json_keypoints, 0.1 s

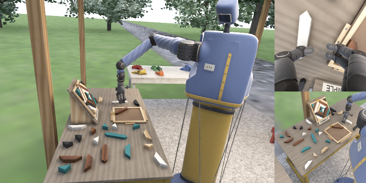R 22 -829 886, 2 1 -100, 55 83 2, 33, tips 0 -29 159, 15 27 160, -15 27 160. Base. Camera 1479 119 1659, -83 -44 -35, -49 87 6
{"arm": {"points": [20.1, -830.4, 1005.9, 7.4, -850.8, 885.4, 36.6, -806.9, 886.4], "thumb": [0.0, -28.6, 158.8], "index": [15.2, 26.7, 160.3], "middle": [-15.2, 26.6, 160.2]}, "base": [0.0, 0.0, 0.000]}

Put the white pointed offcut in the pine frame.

{"arm": {"points": [-12.6, -856.0, 1006.5, -29.0, -875.6, 886.2, 6.0, -835.4, 886.7], "thumb": [0.0, -28.9, 158.8], "index": [15.2, 27.3, 160.3], "middle": [-15.2, 27.2, 160.2]}, "base": [-0.1, 0.0, -0.001]}
